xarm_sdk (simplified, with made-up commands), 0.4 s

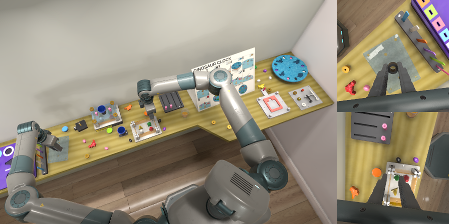R 627 43 958, 1 0 -100, -100 6 -1, 31. L 659 584 921, 0 0 -100, 57 82 0, 25. Base. Camera 61 143 2041, 44 -16 -88, -40 -92 -3
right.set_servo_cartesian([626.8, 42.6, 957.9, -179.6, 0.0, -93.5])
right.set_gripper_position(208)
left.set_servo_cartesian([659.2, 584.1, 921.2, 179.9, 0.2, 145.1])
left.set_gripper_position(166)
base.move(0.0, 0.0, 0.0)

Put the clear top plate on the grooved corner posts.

right.set_servo_cartesian([601.6, -81.8, 962.7, -180.0, -0.4, -93.0])
left.set_servo_cartesian([624.2, 487.2, 953.0, 179.8, 0.1, 128.7])
left.set_gripper_position(1)
